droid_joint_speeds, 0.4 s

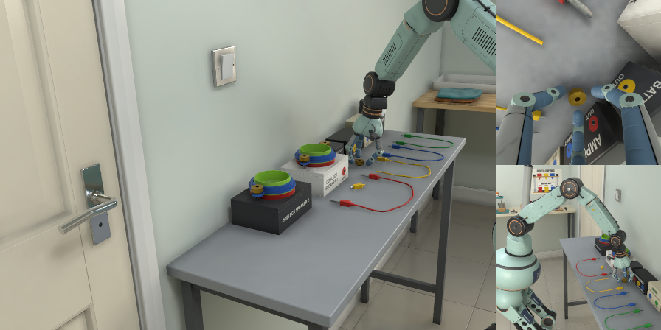R joints 9 40 92 16 29 -43, 569 -62 23, 21 8 -97, 91 35 23, 46, tips 0 -31 147, 27 16 146, -27 15 146. Torso joints 250. Base. Camera -485 1140 566, 77 -55 -33, -60 -80 -5

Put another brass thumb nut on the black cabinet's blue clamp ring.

[0.00, 0.02, -0.01, 0.01, -0.01, -0.01, 0.69, 0.000, 0.005, 0.001, -0.008, -0.003, -0.002, 0.006, -0.002, -0.002, 0.000, 0.000, 0.000, 0.000]
